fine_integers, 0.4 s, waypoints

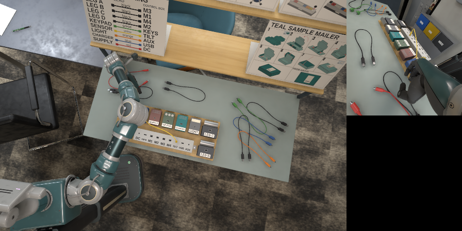R 552 -352 969, 10 -15 -98, -94 -33 -4, 12, tips 18 28 106, 18 66 108, 6 43 74, -10 40 66, -22 39 59. Base. Camera 164 -511 2155, 16 -1 -99, -13 -99 -1
55196,-35169,96881,24945,-17735,2581,1160,1755,2778,10590,1773,6562,10770,584,4313,7368,-983,4014,6584,-2157,3923,5933,0,0,0

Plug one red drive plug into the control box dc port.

59039,-36339,91457,25212,-14382,5093,1135,1751,2799,10576,1798,6552,10776,580,4321,7384,-990,4020,6563,-2122,3916,5940,-7,-18,0
